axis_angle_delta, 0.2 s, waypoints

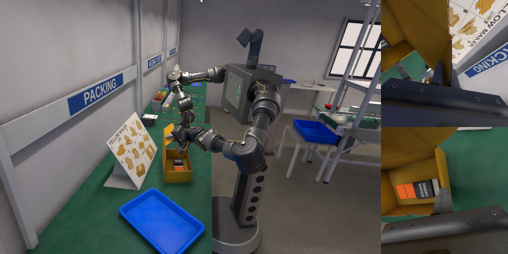R 427 -31 91, 25 14 -96, 2 -99 -14, 0. L 506 130 244, 61 -67 -42, 56 -1 83, 9. Base. Camera 610 1115 774, -20 -89 -42, -98 18 8

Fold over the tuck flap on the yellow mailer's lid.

right position: 0.0 -0.1 -0.9; rotation: -0.34 0.94 0.09 0.8
left position: 0.5 0.2 -1.9; rotation: -0.01 -1.00 0.01 35.7; gripper: 0.9
base: 0.0 0.0 0.0
